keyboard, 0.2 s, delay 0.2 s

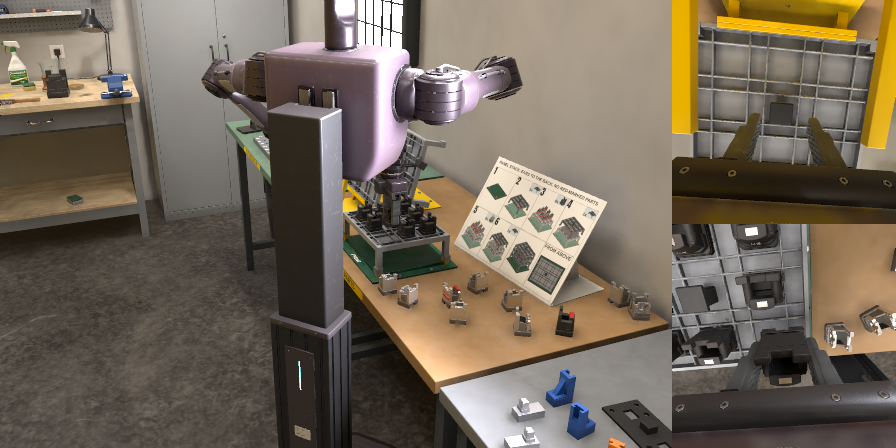R 141 735 1693, 1 100 0, 33 -1 -94, 45. L 24 722 2146, 82 49 30, -34 0 94, 50. Base. Camera 906, -1 41 91, 100 2 0

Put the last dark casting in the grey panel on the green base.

R> a2 f11 w2 x13
